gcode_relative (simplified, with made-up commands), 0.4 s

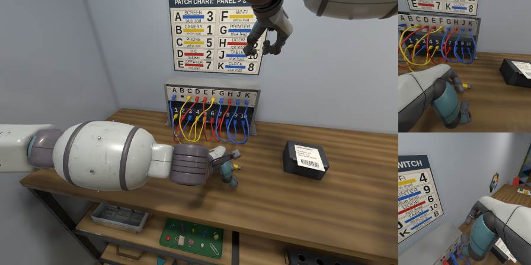R 839 -257 370, 53 9 -84, 18 -98 0, 14, tips 24 34 133, 26 83 135, 9 54 93. L 631 -158 25, -4 -57 -82, -100 6 1, 14, tips 24 -34 133, 26 -82 135, 9 -54 92. Base. Head -5 34. Camera 264 -7 456, 83 -7 -56, -9 -100 0

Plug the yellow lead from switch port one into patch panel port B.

T1 G91 G1 X0.0 Y0.0 Z0.0 A0.0 B0.0 C0.0 S14.1
T2 G91 G1 X38.2 Y-5.7 Z-7.0 A0.1 B-0.5 C0.5 S14.2
